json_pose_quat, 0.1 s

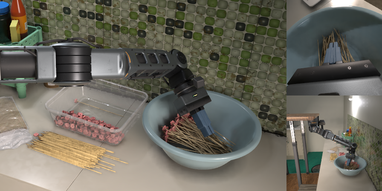R 745 -651 92, -38 -66 -65, -86 50 -1, 1. Camera -209 -782 794, 80 28 -53, 36 -93 5
{"arm": {"position": [0.745, -0.651, 0.092], "rotation": [0.359, 0.450, -0.789, 0.213], "gripper": 0.001}}

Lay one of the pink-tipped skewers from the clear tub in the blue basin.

{"arm": {"position": [0.745, -0.651, 0.084], "rotation": [0.359, 0.449, -0.789, 0.216], "gripper": 0.014}}
